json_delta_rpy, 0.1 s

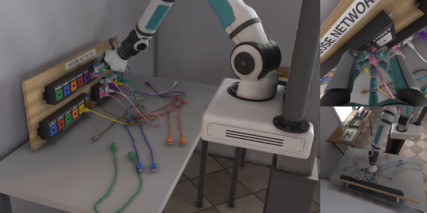R 706 -227 183, 72 -1 -69, -69 1 -72, 32, tips 0 -25 147, 22 -7 147, 14 19 147, -14 19 147, -22 -7 147. Base. Camera -2 1071 707, 29 -86 -41, -94 -33 3

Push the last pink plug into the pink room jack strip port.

{"arm": {"position": {"x": -1.0, "y": 0.1, "z": -0.5}, "rotation": {"roll": -0.1, "pitch": -3.0, "yaw": 0.0}, "grip": 0.19}}
